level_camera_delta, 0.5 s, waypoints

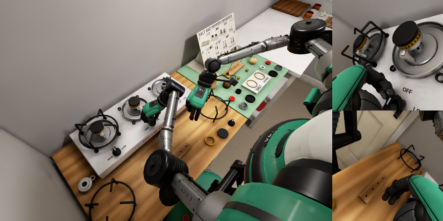R 152 606 425, 1 100 0, -50 0 -87, 40, tips 15 19 125, 24 74 126, 7 75 126, -10 41 66, -21 39 59. L -57 672 432, 1 99 -14, 100 0 9, 14, tips 15 -34 123, 24 -61 125, 6 -64 126, -10 -43 56, -22 -42 50. Base. Camera 790, 2 81 59, 100 -2 0

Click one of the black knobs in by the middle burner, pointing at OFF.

R500500500500500500501t500500500i500500500m500500500r500500499l500500499 L485500480500500500486t502483494i499508497m499513494r500500500l500500500 B501479499
